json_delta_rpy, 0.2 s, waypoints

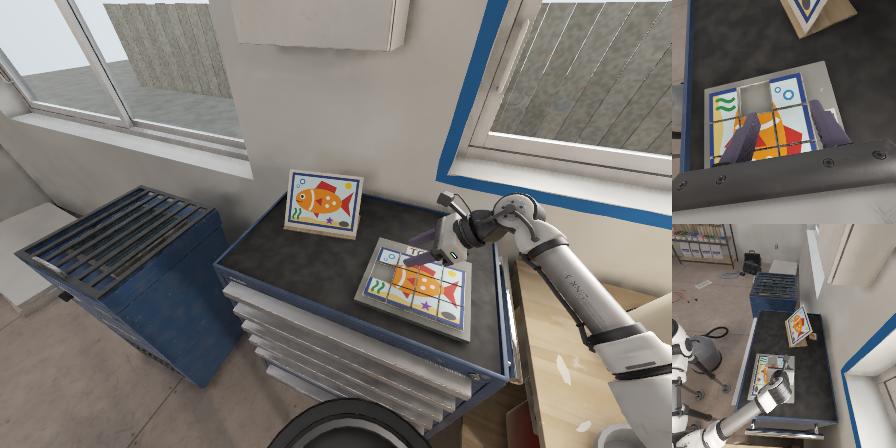R 673 -121 1027, 18 66 -73, 96 -27 0, 61. Base. Camera 253 11 1469, 74 9 -66, 13 -99 0

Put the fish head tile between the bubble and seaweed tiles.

{"arm": {"position": {"x": 53.6, "y": 12.4, "z": 4.5}, "rotation": {"roll": 3.2, "pitch": -1.1, "yaw": -0.5}}, "base": {"forward": -0.1, "left": 0.0, "turn_left": 0.0}}
